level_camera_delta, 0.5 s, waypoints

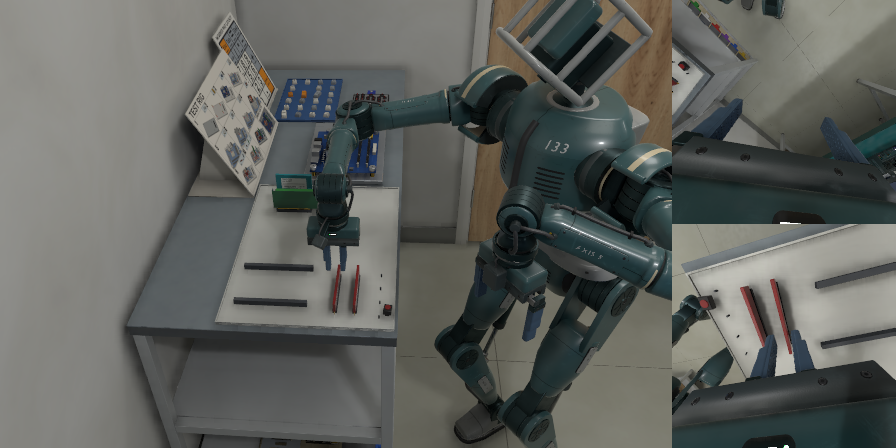R -41 974 1099, 0 100 0, -100 0 10, 22. L 250 802 775, 0 100 0, 50 0 -87, 110. Base. Camera 1916, -3 62 79, 100 4 0

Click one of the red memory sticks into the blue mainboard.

R500550493500499500500 L500500500 B500500500
